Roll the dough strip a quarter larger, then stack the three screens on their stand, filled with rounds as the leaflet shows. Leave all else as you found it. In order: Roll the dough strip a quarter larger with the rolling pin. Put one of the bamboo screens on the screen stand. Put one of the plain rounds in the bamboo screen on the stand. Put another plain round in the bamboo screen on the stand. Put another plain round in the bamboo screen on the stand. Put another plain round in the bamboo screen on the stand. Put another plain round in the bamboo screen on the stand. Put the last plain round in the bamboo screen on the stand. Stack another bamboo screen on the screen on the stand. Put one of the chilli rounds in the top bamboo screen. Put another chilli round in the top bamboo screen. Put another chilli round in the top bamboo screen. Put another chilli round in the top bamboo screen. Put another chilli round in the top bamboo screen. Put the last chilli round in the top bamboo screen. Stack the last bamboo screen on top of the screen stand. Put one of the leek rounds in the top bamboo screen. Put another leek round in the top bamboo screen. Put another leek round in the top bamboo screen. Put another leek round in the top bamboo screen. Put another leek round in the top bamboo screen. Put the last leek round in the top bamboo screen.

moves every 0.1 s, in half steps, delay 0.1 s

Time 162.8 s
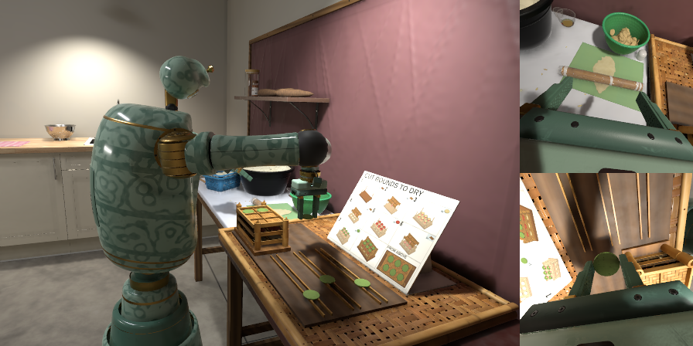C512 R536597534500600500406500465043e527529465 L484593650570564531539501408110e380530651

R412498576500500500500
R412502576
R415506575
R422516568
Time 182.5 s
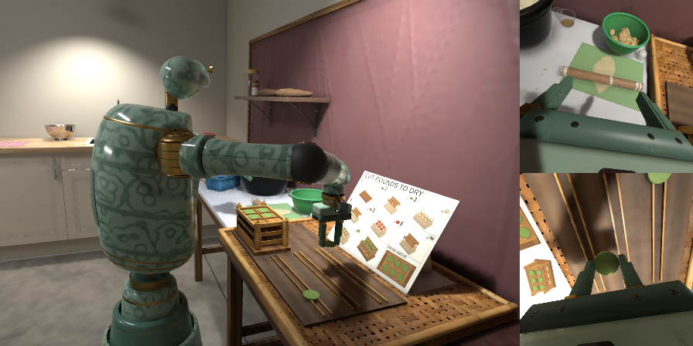C512 R553608503501600499406500465042e524534440 L484593650570564531539500408110e380530651

R431458573
R431460573
R431466573e510480557
R428474573500500500500
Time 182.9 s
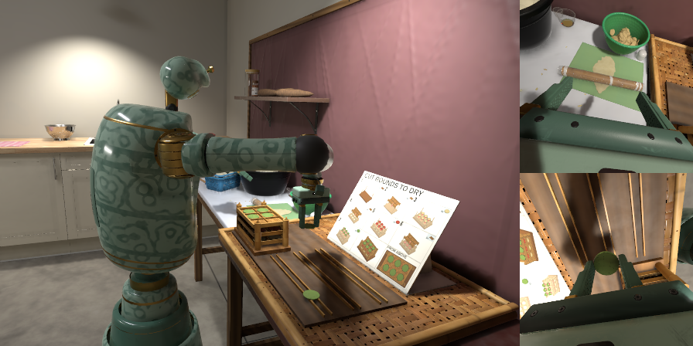C512 R539600518500600499406500465042e526531449 L484593650570564531539501408110e380530651

R427486575
R427494575
R428508573
R435520566
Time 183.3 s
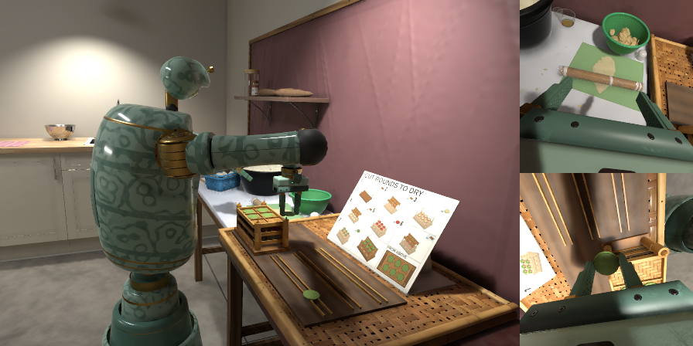C512 R523596535500600499406500465042e528529464 L484593650570564531539501408110e380530651

R456534546
R478540522
R493528503
R498510499
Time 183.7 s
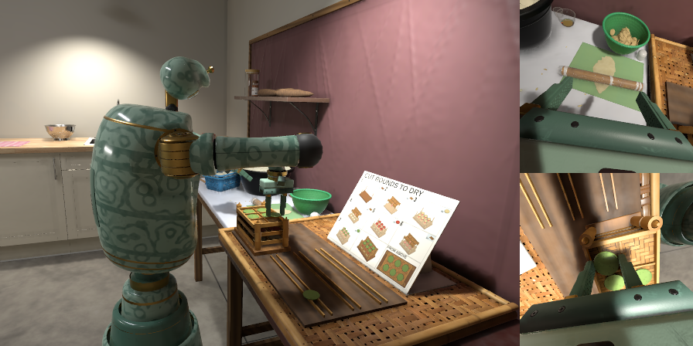C512 R514603545500600499406499465042e527535475 L484593650570564530539500408110e380530651

hold
hold
R501500498500500500524
R501500498
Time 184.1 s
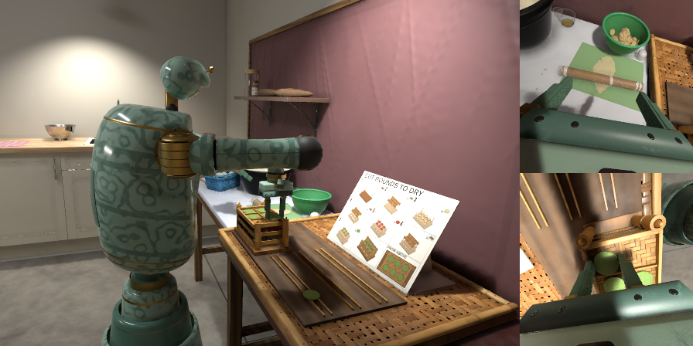C512 R514604545500600499406500465043e527535475 L484593650570564530539500408110e380530651

hold
hold
hold
hold
R504472486
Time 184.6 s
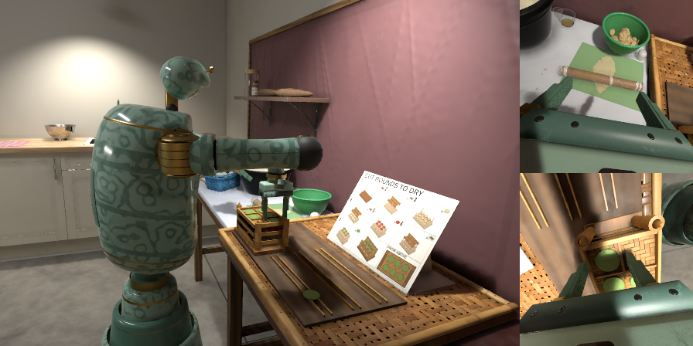C512 R514604544500600499406500465066e527535475 L484593650570564530539500408110e380530651

R508448467
R518454436
R523480407
R528498391
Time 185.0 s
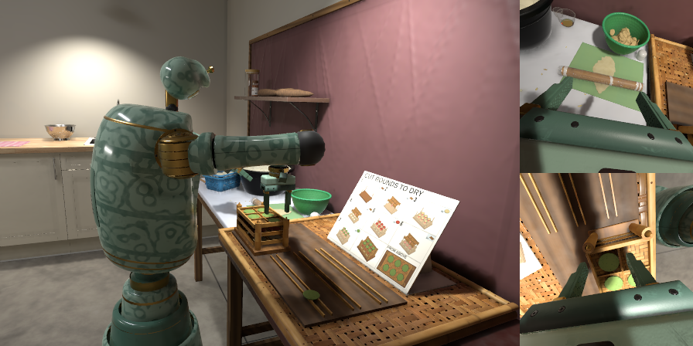C512 R516597538500600500406500465066e528530467 L484593650570564530539500408110e380530651

R528506391
R528516391e478498393
R526524394
R527528397
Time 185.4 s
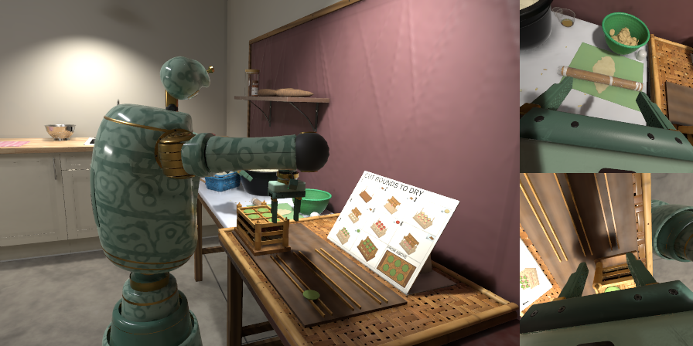C512 R522598515500600500406500465066e525529444 L484593650570564530539500408110e380530651

R528532395
R527534397500500500500
R527534397
R527534397
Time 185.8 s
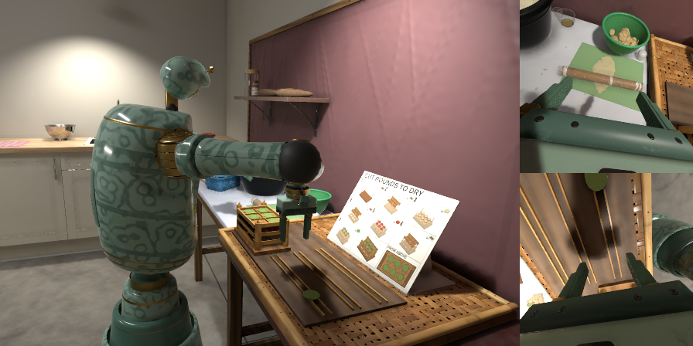C512 R528604494500600500406500465066e516532424 L484593650570564530539500408110e380530651

R527534397
R528538400499500502500
R525542408e453510453
R520552432e472512474
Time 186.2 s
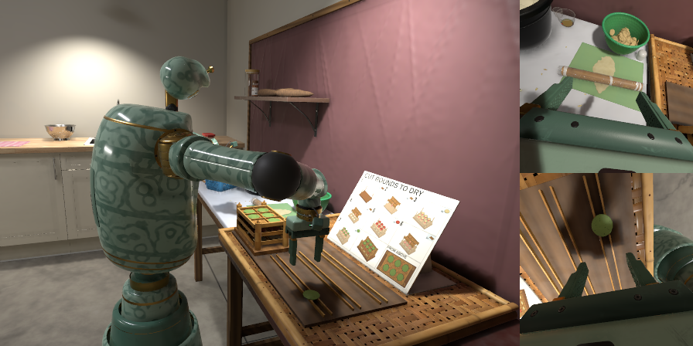C512 R534613470499600500406499465066e502537407 L484593650570564530539500408110e380530651

R512556461e491514492
R502540485e502506501
Re502502501
R500500500
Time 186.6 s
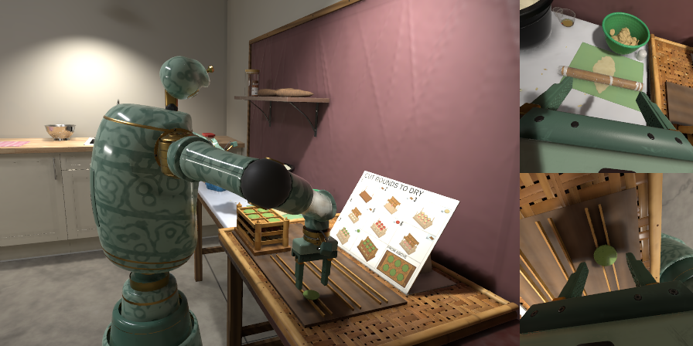C512 R536622462499600499407499465066e501538406 L484593650570564530539500408110e380530651

hold
R500502500
R500516500
R500530500
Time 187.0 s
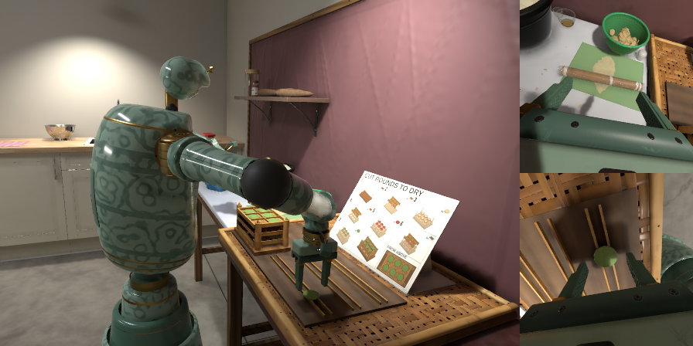C512 R536623462500600499406499465066e501539406 L484593650570564530539500408110e380530651

R500532500
R500522500
R500512500
hold
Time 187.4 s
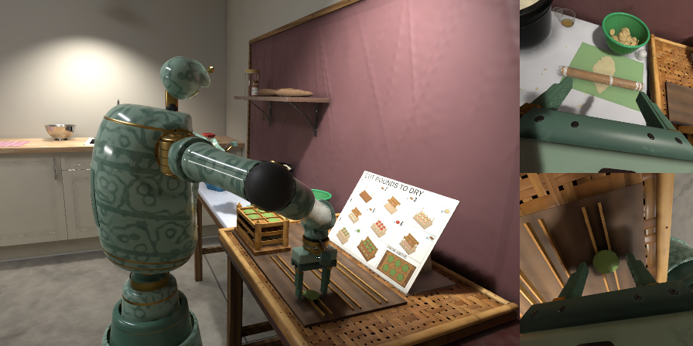C512 R536629462500600499406499465066e503541408 L484593650570564530539500408110e380530651

hold
hold
R498498499501500498478
hold
hold
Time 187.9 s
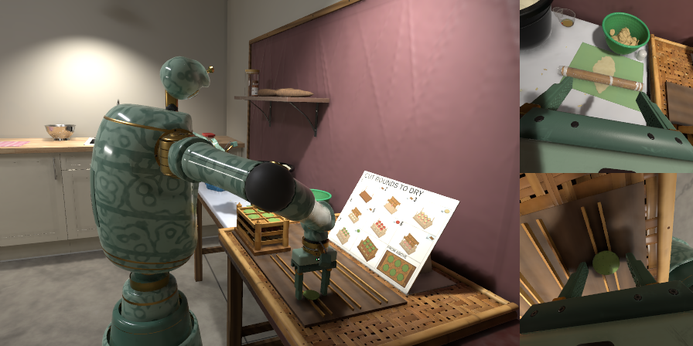C512 R536629462500600499407500465061e503541407 L484593650570564530539500408110e380530651

R500500500500500500497
hold
hold
hold
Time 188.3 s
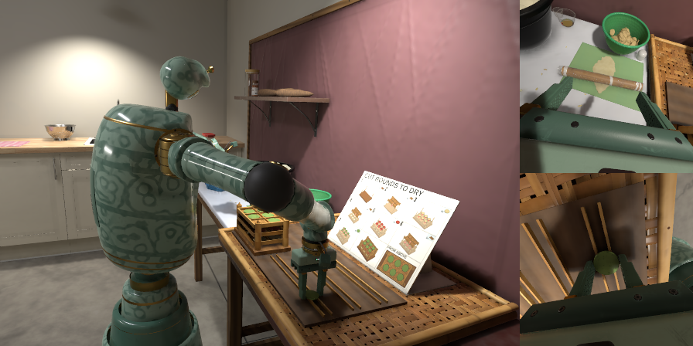C512 R536629462500600500407500465042e502541407 L484593650570564530539500408110e380530651

hold
R499474502
R496450507
R484436530
R473436556
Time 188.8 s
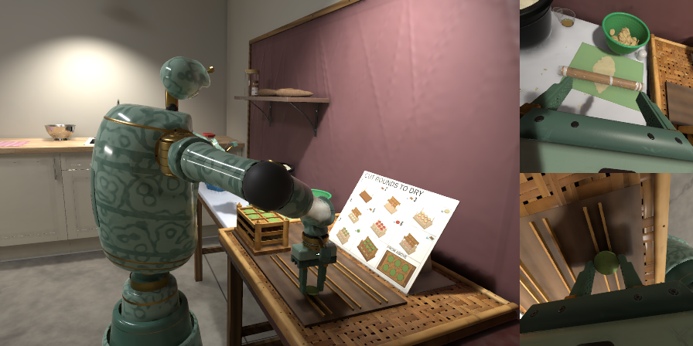C512 R536623463501600500406501465041e501539406 L484593650570564530539500408110e380530651

R464444576e533480531
R457454586499500502500e545478546
R454460592
R455462590
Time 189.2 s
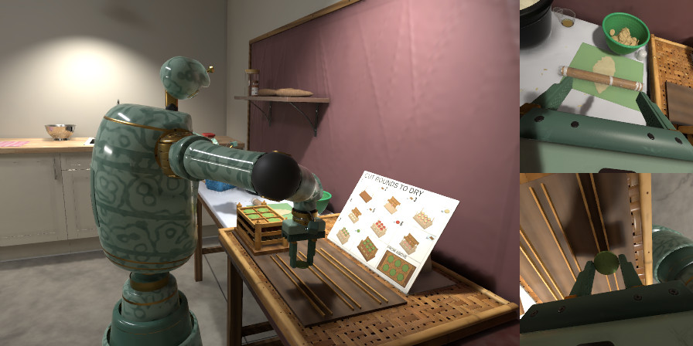C512 R529612477501600500406500465042e507535412 L484593650570564531539501408110e380530651

R457462591500500500500
R457460591
R457460591
R455462590e540480589
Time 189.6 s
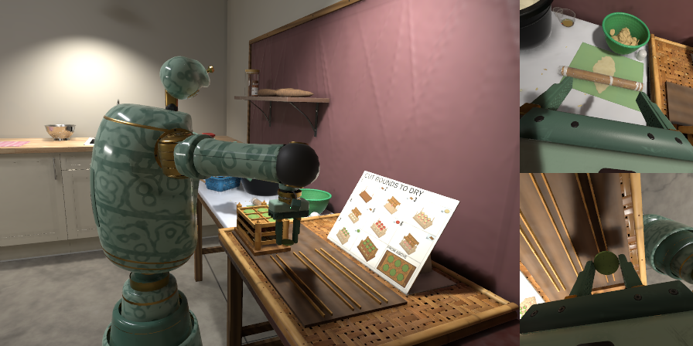C512 R520604497501600499406500465042e518533426 L484593650570564531539501408110e380530651

R454468592
R455472594500500500500
R456482597
R456492597
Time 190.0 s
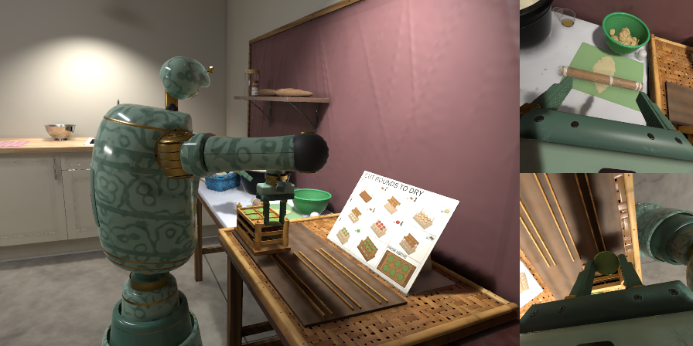C512 R511597516500600499406500465042e525529447 L484593650570564531539501408110e380530651

R455506594
R457518586
R472534558
R488542528
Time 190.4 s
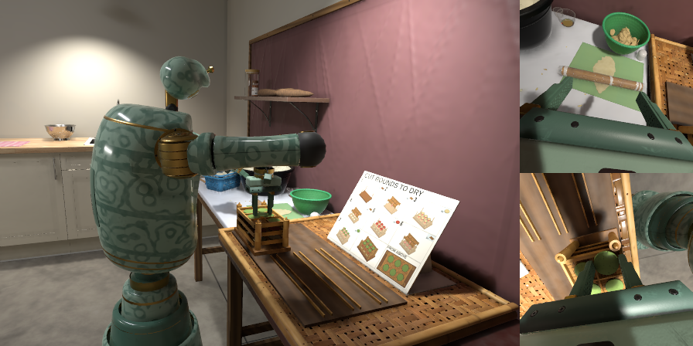C512 R500599537500600499406499465042e527533473 L484593650570564531540501408110e380530651

R498530508
hold
hold
hold
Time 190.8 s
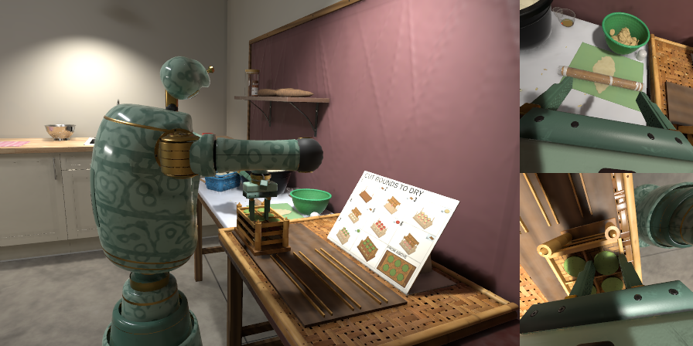C512 R500604540500600499406500465042e527536474 L484593650570564530539501408110e380530651

R499500497500500500524
hold
hold
hold
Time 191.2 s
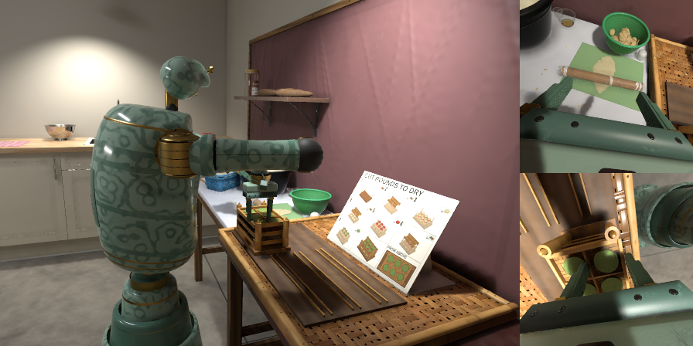C512 R500604539500600499406500465066e527536474 L484593650570564530539500408110e380530651

hold
hold
R500472500e499476502
R500442500
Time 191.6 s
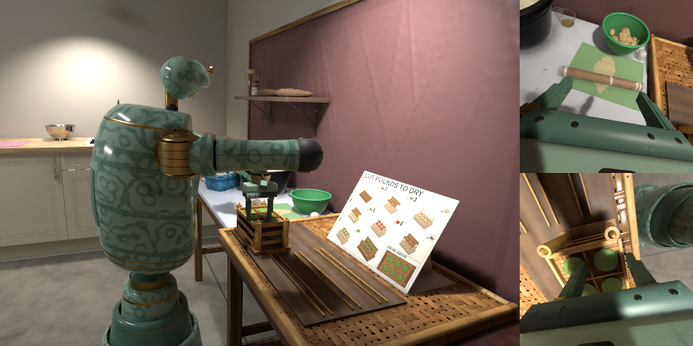C512 R500604539500600499406500465066e527536474 L484593650570564530539500408110e380530651

R505416496
R510408487500498500500
R522408471
R532416459
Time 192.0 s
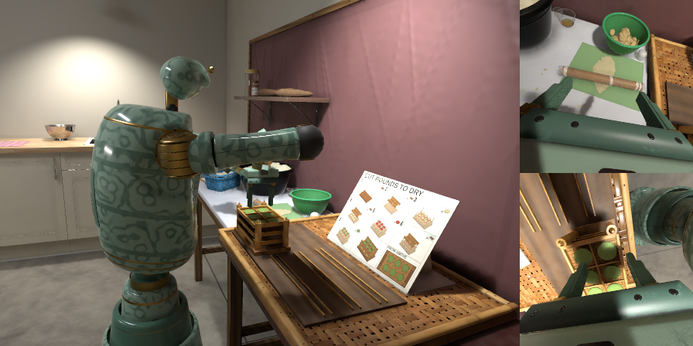C512 R501586538500600500407500464066e527523469 L484593650570564530539500408110e380530651

R537424450
R538434448
R532450459
R522466471
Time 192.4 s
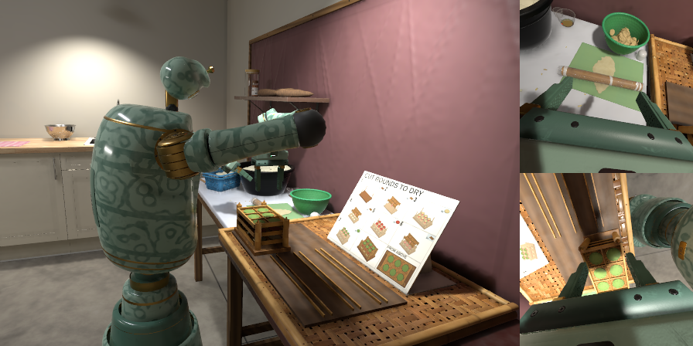C512 R509571528500600500407500464066e524515456 L484593650570564530539500408110e380530651

R510484487
hold
R500500500
hold
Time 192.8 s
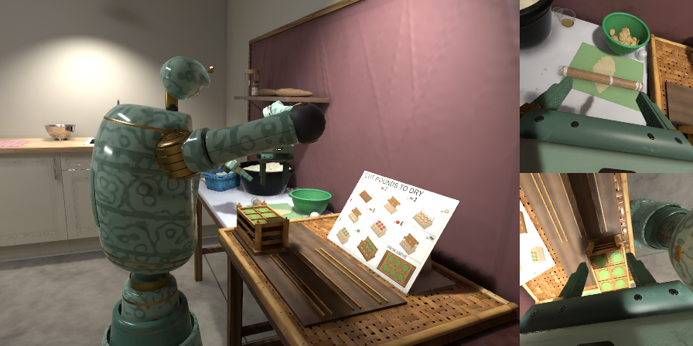C512 R511568525500600500407500464066e524514454 L484593650570564530539500408110e380530651

hold
hold
hold
hold
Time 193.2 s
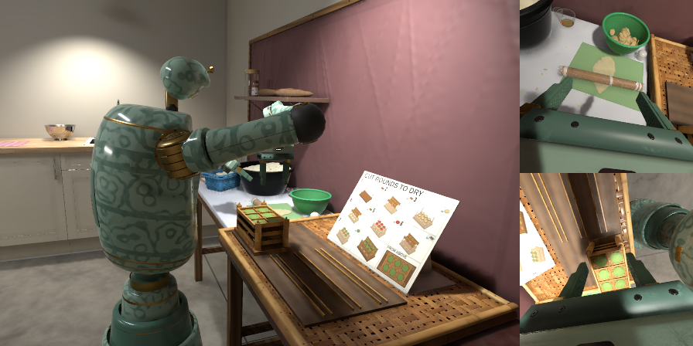C512 R511568525500600500407500464066e524514454 L484593650570564530539500408110e380530651

hold
hold
hold
hold
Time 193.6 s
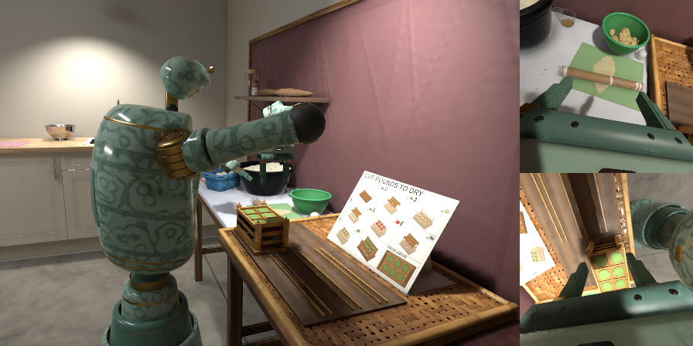C512 R511568525500600500407500464066e524514454 L484593650570564530539500408110e380530651

done
